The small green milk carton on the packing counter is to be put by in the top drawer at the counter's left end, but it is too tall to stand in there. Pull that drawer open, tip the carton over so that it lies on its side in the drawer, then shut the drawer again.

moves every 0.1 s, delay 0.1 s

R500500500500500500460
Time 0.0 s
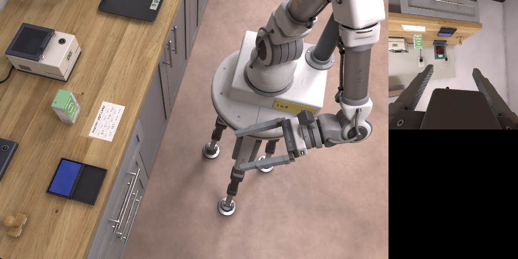C564 R529697330407535490504485401080e567605382

R498502500499501500460
R495505500498502499460
R489511499495505497464
R483517499491508495500
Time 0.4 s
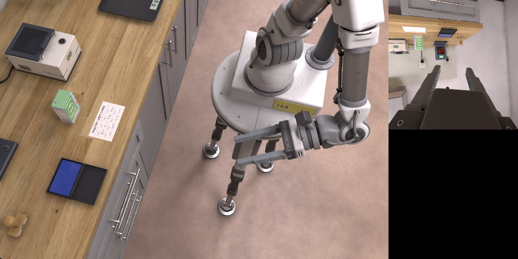C564 R528698330407536491502483402044e567605381

R478523499488510494500
R476526499487511493500
R474528499486512493500
R473528499486512493500
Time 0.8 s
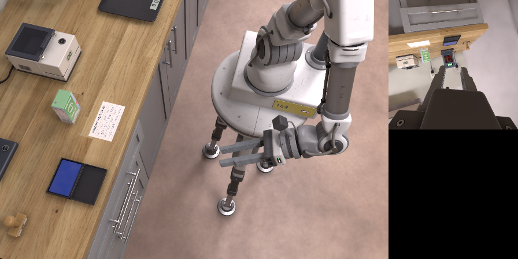C564 R518708330410543498486467407030e566607375

R473528499486512493500
R474528498486512492500
R474529498485512492500
R474529498485512492500
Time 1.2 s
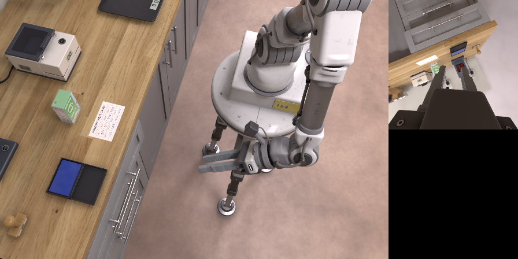C564 R507719329415552504466452419030e563610367

R474528498486512493500
R474528498486512493500
R474528498486512492500
R474528498486512492500
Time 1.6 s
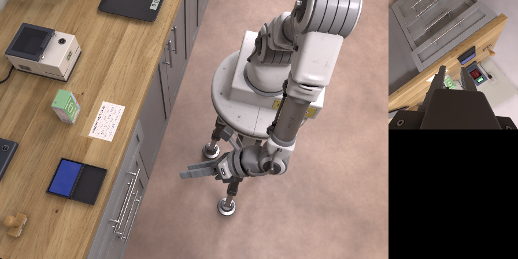C564 R497731328422562507448441438030e558614359

R474528497486512493500
R474528497486512493500
R474527497486512493500
R474528497486512492500
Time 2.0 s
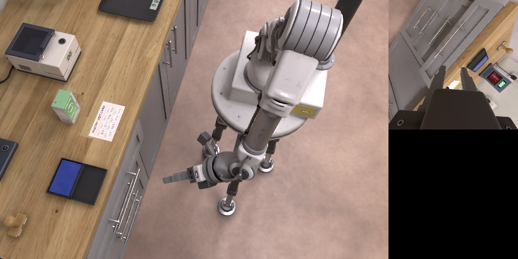C564 R486743327430571507433437461030e551619352

R475528497486512492500
R474527497485512493500
R475527497485512493500
R474528496486512493500
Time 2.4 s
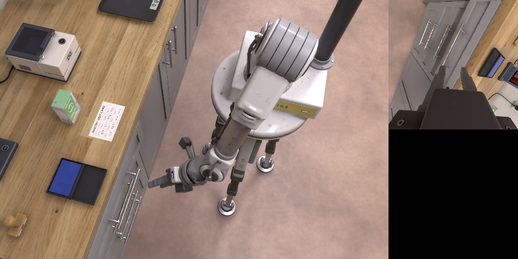C564 R475754326438579503422439486030e542625346

R473529496486512493500
R471533498486512493500
R471536501487510494500
R472538503489509495500
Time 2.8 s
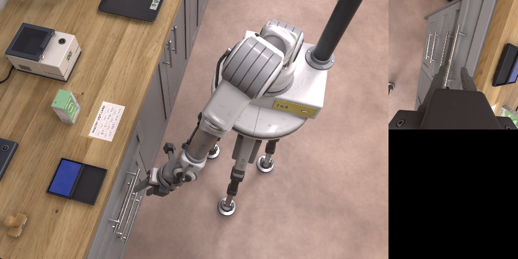C564 R464767325447585498416447511030e528633343

R477532502492506496500
R485521502496503498500
R493511501498501499500
R497504500
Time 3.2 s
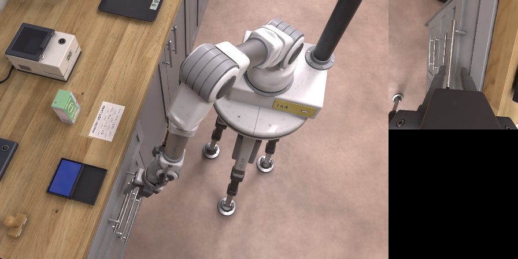C564 R455779326450586494415453522030e510643347

hold
hold
R501500500
R500504500
R499509500499501500500
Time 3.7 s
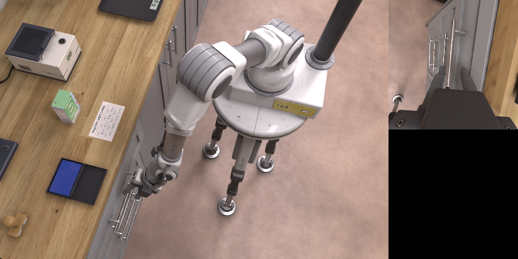C564 R455779326450587493415453523030e508643348

R497515499
R495518499
R493519499
R492517499
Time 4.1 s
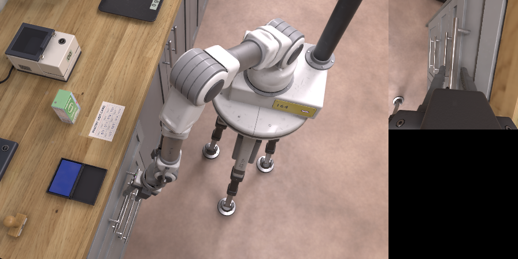C564 R454785326450587493415453524030e504648348

R492513498
R494510499
hold
R499502500
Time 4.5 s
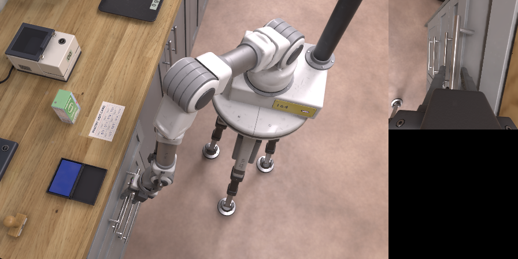C564 R451791326450587493415453524030e501654347

hold
hold
hold
R500500500500500500470
hold
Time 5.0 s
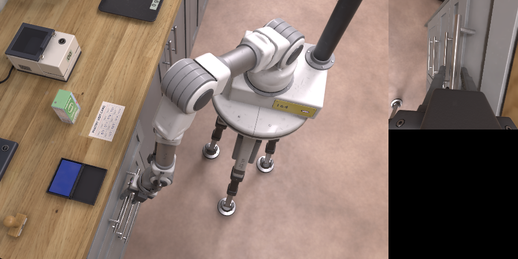C564 R451791326450586493415453524030e500654347

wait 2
R500500500
hold
R503500499
R508500498
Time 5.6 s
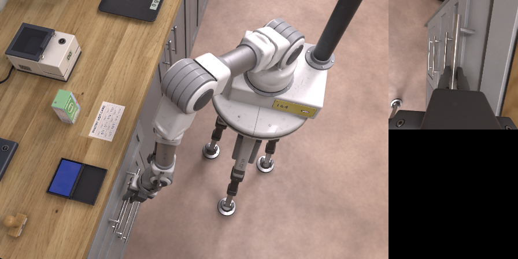C564 R451791326450586493415453524012e500654347

R519500495e508498494
R533500491e514496489
R543500488e518496486
R549500486e520496485
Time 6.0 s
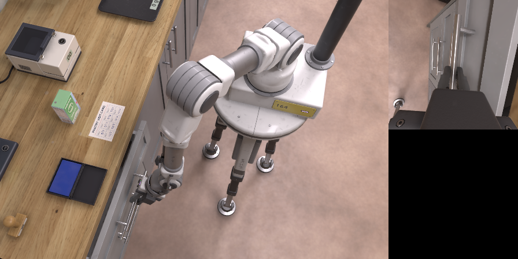C564 R459791323450586493415453524012e503654345

R550500486e522496484
R551500486e523497484
R550500486e523498484
R550500486e524499485
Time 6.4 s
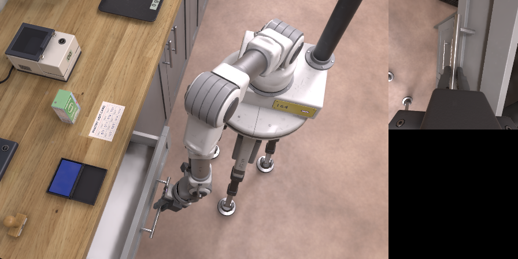C564 R478791318450586493415452524012e512652339

R549500486e524499486
R547500486e524500487
R537500489
R526500492
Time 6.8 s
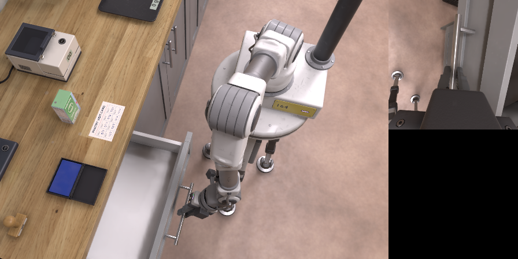C564 R496791313449586494415452524012e522652332

R515500495
hold
hold
R501500498
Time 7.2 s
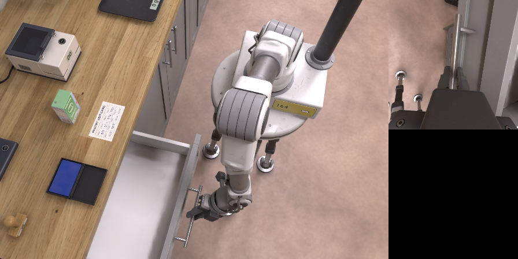C564 R502791312450586494415452523012e526652330

hold
R501500498499500499518
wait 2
R499500500499500500500
R500499501
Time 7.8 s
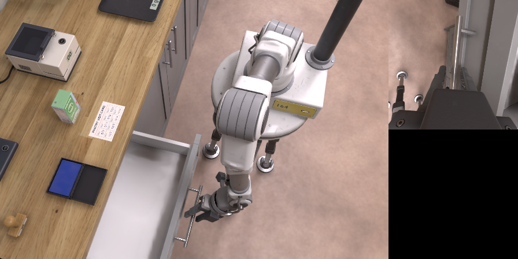C564 R502791311450586493415453524030e526652330

R503495501
R506487501
R512475501499502500500
R515464503498504500500
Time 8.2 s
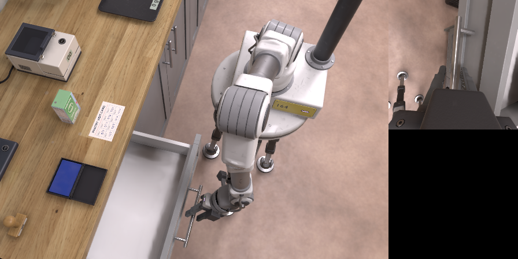C564 R503789312450586493415453524030e527650331

R509456507496508501500
R500451510495512501500
R491450513493516501500
R486452514492517501500
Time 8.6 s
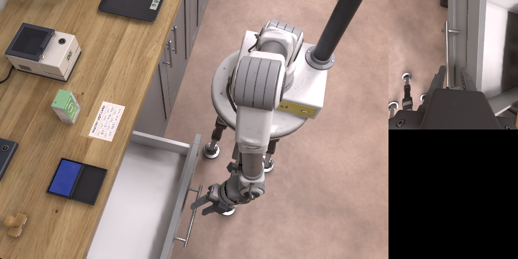C564 R507772314449586493419454535030e532635340

R482455515492518501500
R479457516492518501500
R476459519491519501500
R473461521491519501500
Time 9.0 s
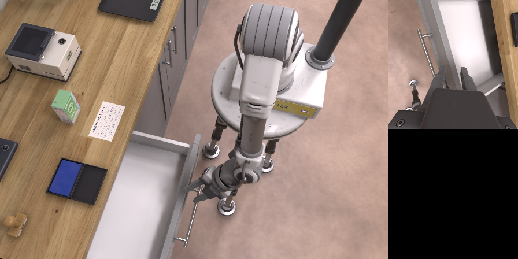C564 R500753320446584496431458559030e535620355

R470465525492518501500
R467467527492518501500
R463471530492518501500
R460474533492518502500
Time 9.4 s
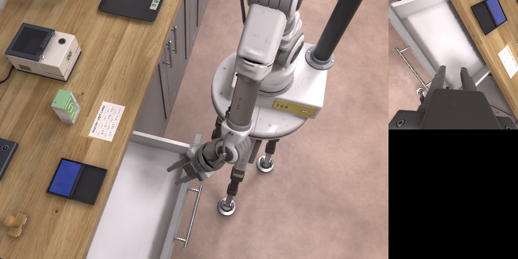C564 R488738330445583500450467580030e538611371

R458479535493517502500
R457482535493516501500
R456484536493515501500
R455486537493515501500
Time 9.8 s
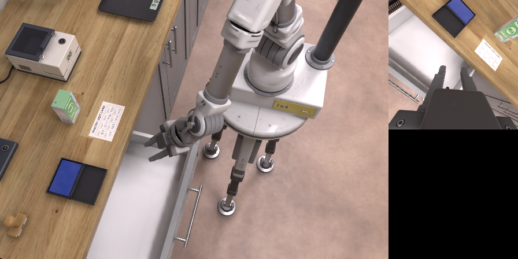C564 R471729344444583505471475593030e539608381

R456487537493515501500
R456487536493514501500
R456486537493514502500
R456487536493515502500
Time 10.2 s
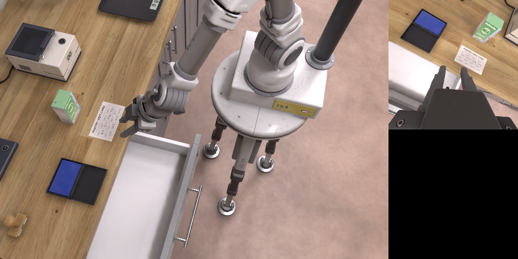C564 R453723359445583508492485599030e536607387

R456487536494515501500
R456488536494514501500e480505512
R458494533494513501500
R462501528494512501500
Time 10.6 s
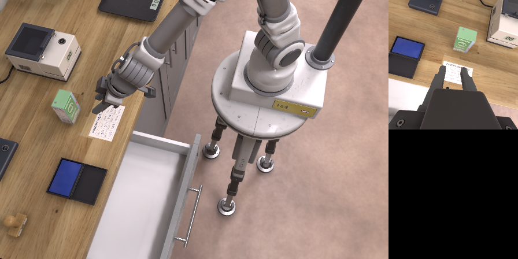C564 R435718374445583512512494599030e530608390

R473507517496509501500
R484508509498505501500
R494505503
R498502501
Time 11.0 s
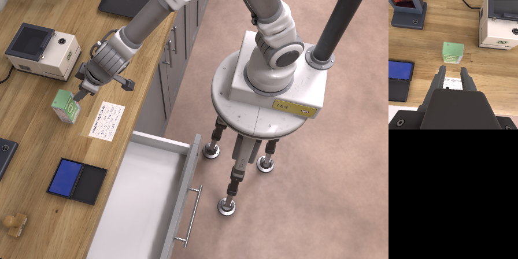C564 R424720382446583514525500597030e521612391

hold
hold
R497505500500500500540
R493512501500500500540
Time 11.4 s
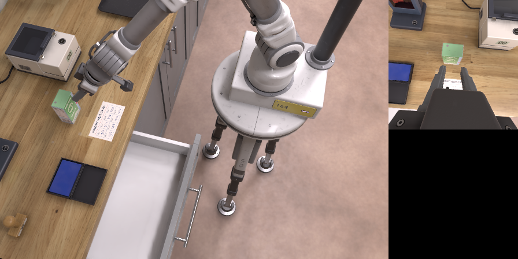C564 R423720382446583514525501597030e520612391

R488521502500500499540
R486527502500501499532
R483530503500501499500
R482531503
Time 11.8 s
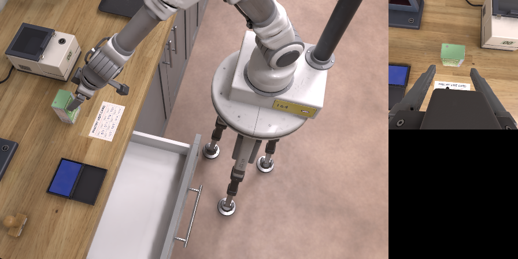C564 R419728383447584514526500597077e514616389

R481530505
R482529505
R484526504
R486523504
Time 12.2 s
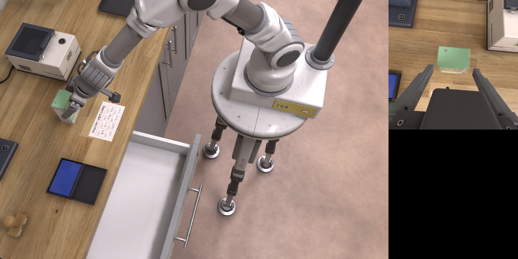C564 R411740385447584514526500596080e503625384

R488518503
R491514502
R495508501
hold
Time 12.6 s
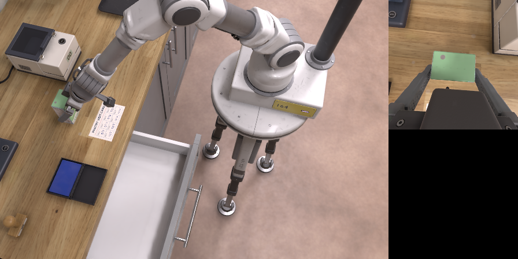C564 R406748386447584514526500596080e497631382

R500500500
hold
hold
R500500500500500500497
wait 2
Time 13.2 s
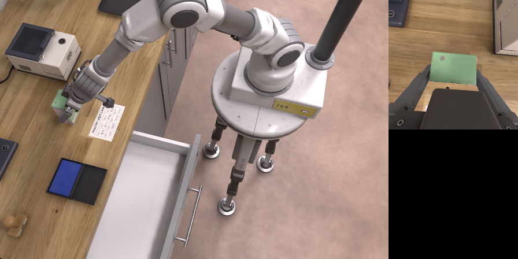C564 R406749386447584514526500597080e496632381

R500500500500500500497
hold
R500500500500500500497
hold
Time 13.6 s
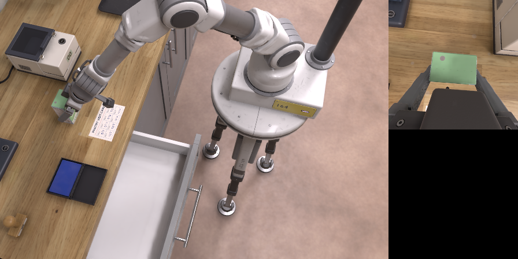C564 R406749386447584514526500597074e496632381

R500500500500500500497
hold
R500500500500500500497
hold
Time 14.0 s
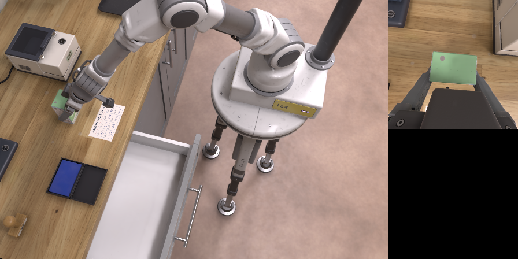C564 R406749386447584514526500597068e496632381

R500500500500500500497
hold
R500500500500500500497
hold
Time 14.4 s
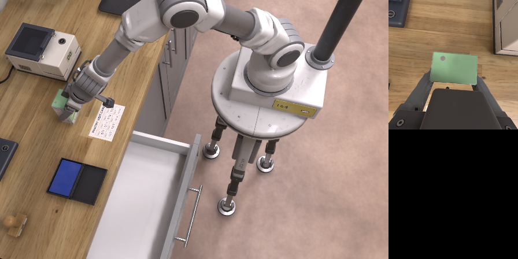C564 R406749386447584514526500597062e496632381

R500500500500500500497
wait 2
R501496500
R502490500498502499500
R505479498496504497500
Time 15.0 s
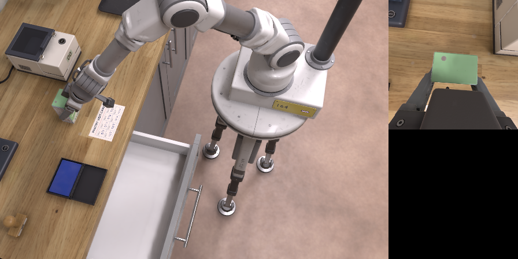C564 R406748386447584514526500596059e497632382

R509466495492506496500
R515464488489508494500e515479538
R522473479487510493500e514484528
R527488470486511492500e510490516
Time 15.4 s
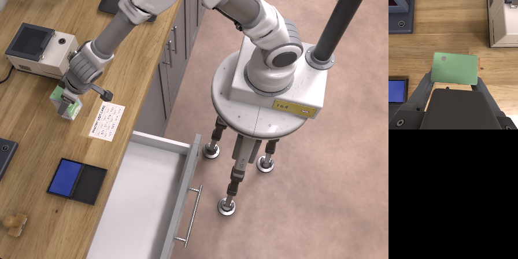C564 R411736383454589508536510593059e501624394

R531499465486512491500
R532504463485512491500
R532506463485512492500
R532506462485512492500
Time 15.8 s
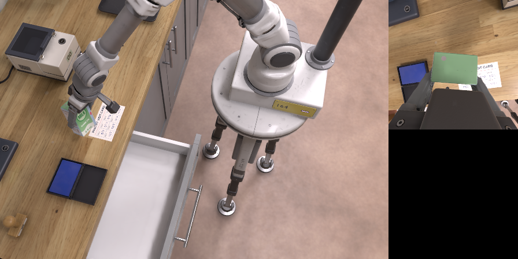C564 R423735369465594497553522582059e505621398

R532505461485512491500
R531505462486511491500
R532505462485512491500
R533505462485512491500e499500506
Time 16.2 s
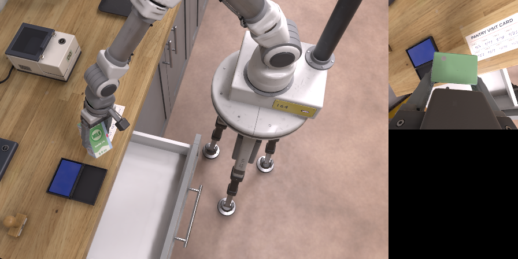C564 R436738353475595482568530566059e506620398

R531504463485512492500e498501506
R531505463485512492500e496503505
R531505462485512491500
R529506464485511491500
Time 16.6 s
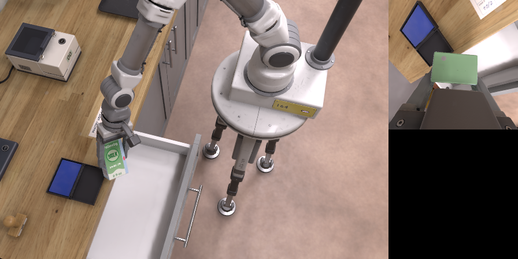C564 R449740338481592466582534546059e505620400

R526508466486511492500
R523513469486512492500
R520517472485512491500
R515522476485512491500
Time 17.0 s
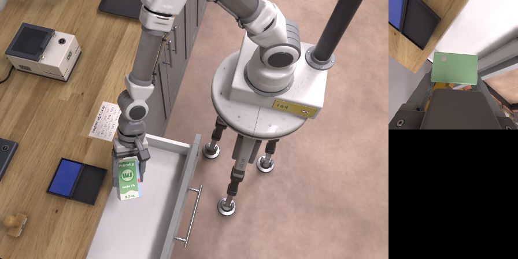C564 R459744324485586451592531525059e501624401

R511526479485512492500
R509530481485511492500
R505533485485511492500
R501537488485512492500
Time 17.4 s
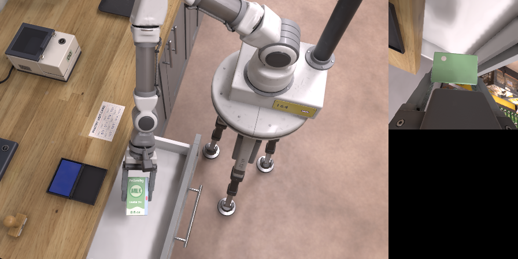C564 R464756315485575436597522503059e486640410

R498540490485512492500
R498542491485511492500e478589533
R498544492486511492500e489593532
R498544494488509493500
